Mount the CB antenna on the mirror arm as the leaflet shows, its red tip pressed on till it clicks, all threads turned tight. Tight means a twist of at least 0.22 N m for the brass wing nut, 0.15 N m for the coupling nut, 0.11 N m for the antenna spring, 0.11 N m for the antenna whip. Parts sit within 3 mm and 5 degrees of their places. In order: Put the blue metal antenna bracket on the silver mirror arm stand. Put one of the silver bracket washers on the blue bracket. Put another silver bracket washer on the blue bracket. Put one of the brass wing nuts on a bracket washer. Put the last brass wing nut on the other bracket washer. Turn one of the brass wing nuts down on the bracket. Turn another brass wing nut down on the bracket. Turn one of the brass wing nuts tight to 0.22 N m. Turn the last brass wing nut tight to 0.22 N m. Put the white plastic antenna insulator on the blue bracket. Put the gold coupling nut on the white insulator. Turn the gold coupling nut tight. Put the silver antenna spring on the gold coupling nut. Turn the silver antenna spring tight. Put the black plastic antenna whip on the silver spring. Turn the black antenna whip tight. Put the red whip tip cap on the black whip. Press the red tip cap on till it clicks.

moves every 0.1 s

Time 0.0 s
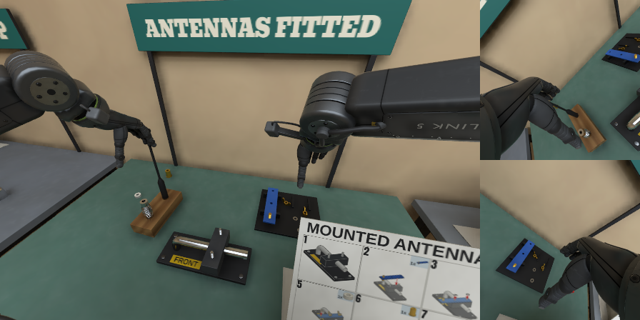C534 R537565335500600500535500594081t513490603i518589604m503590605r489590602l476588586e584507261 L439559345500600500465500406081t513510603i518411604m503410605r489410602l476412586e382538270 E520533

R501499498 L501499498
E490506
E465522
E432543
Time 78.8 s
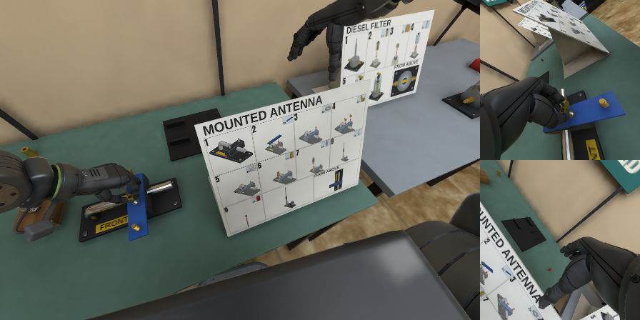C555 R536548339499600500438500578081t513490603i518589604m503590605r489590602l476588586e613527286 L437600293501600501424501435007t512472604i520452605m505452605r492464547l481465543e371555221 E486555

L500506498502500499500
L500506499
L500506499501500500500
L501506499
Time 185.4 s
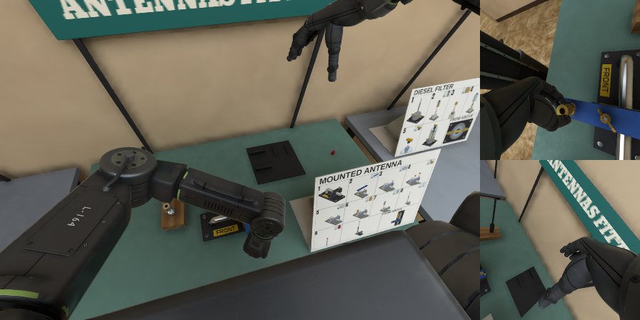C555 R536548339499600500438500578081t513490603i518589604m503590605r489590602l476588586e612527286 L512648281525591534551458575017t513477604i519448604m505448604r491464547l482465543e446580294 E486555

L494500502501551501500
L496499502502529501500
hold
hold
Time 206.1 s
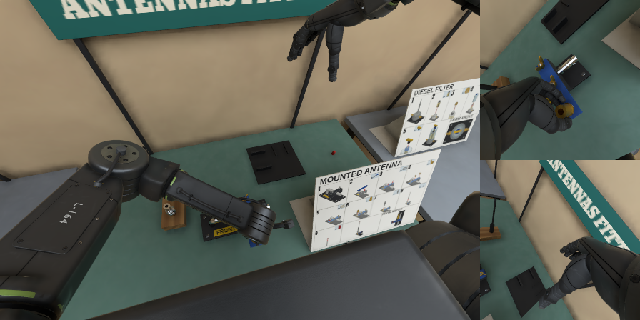C555 R536548339499600500438500578081t513490603i518589604m503590605r489590602l476588586e613527285 L512650282517591462535458416029t512482604i520440605m505440605r492466555l482467550e444575295 E486555

L496499497500437501500e519483506
L497499497500460501500
hold
hold
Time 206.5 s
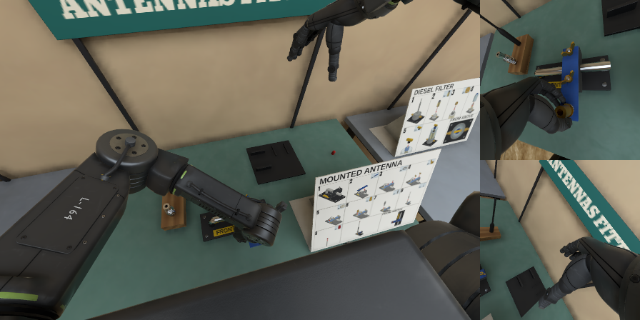C555 R536548339499600500438500578081t513490603i518589604m503590605r489590602l476588586e612527285 L511650282534591476574458447029t512482604i520440605m505440605r492466555l482467550e448571297 E486555

hold
hold
Lt500498500i500502500m501501500
Lt500493500i500507500m501507500
Lt500498500i500501500m501500500
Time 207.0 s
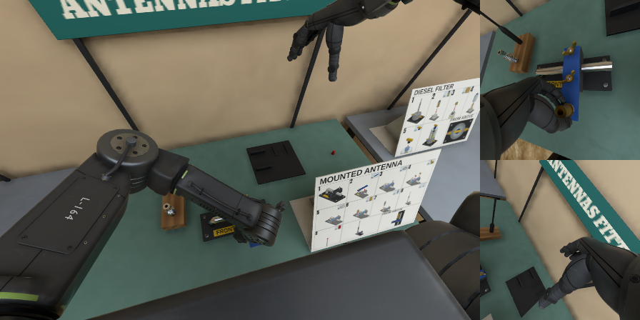C555 R536548339499600500438500578081t513490603i518589604m503590605r489590602l476588586e612527285 L511650282534591477575459448026t513480604i520442605m505442605r492466555l482467550e448571297 E486555

Lt501489498i499504499m500504499r500500498l500500499
Lt502479493i499508497m499507497l500500498
Lt503471489i498512496m499512495r500500497
Lt503473489i499512496l501500498
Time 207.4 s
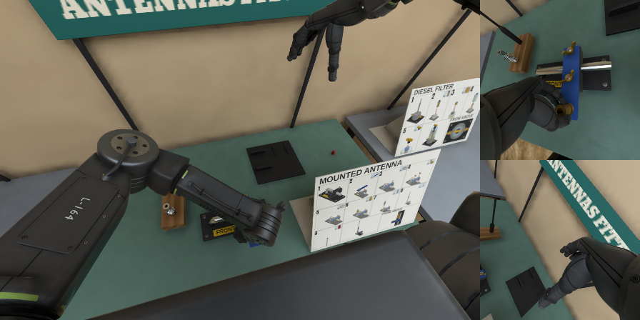C555 R536548339499600500438500578081t513490603i518589604m503590605r489590602l476588586e612527286 L511650282534591477575459448018t513476604i519447604m505445604r492466554l482467549e448571297 E486555

Lt503472488i499511497m499513495r500500498l501500498
Lr500500498
L497500500500499499500r500500498l500500498
L497500499m500513495r500500498l500500498
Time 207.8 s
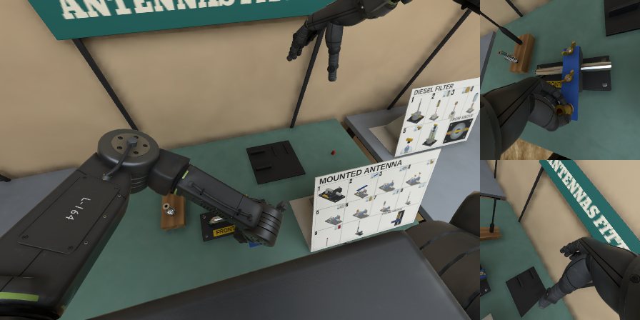C555 R536548339499600500438500578081t513490603i518589604m503590605r489590602l476588586e612527286 L511650282534591477575459448016t513476604i520448604m504445604r492467551l483467546e448571297 E486555

hold
L498500499499504500500i498509497r500500498l500500498
L499500501499523500500e494503499
L500500502499545500500e488509497
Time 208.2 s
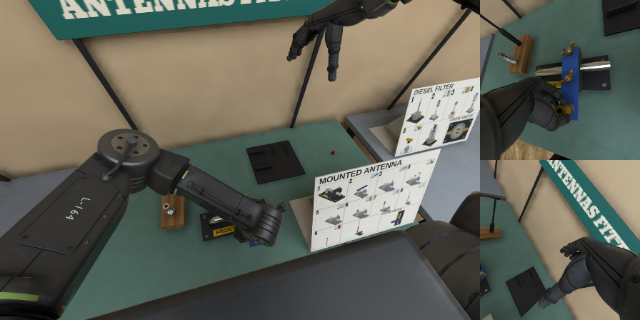C555 R535548339499600500438500578081t513490603i518589604m503590605r489590602l476588586e612527286 L511650282532591475572459443016t514476604i520448604m504445604r492467549l482467544e448571297 E486555

L501500502499562499500e481514495
L502500502499570499500t501472488r500499499l500499499e477521492
L503500501499573499500e476524490
L503500500500573499500e480518492
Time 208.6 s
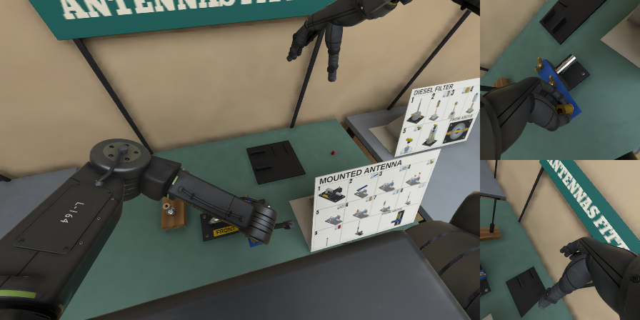C555 R536548339499600500438500578081t513490603i518589604m503590605r489590602l476588586e612527286 L512650282507591459516458411017t514476604i520448604m504445604r492466548l482466543e442576295 E486555

L503500499500573499500e486507496
L503500498500573499500r499499499l500499499e492499499
L503500497499573500500e495498500
L503501496499574500500e496504498
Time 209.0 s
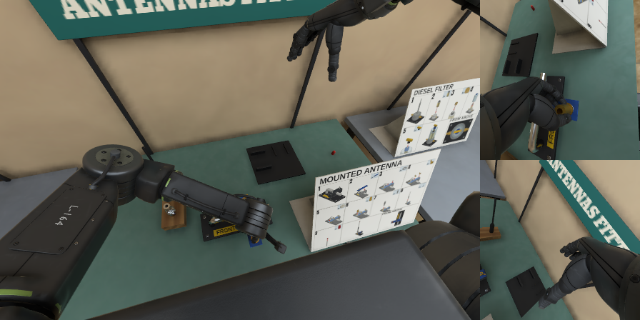C555 R536548339499600500438500578081t513490603i518589604m503590605r489590602l476588586e613527286 L512650282475591467445459427017t514476604i520447604m504445604r492465547l482465543e439578294 E486555

L502501496499574500500e498505498
L501500495499574500500e501506498
L500500495499573500500t499472488r500499500e503508497
L500500494499573501500e504513495
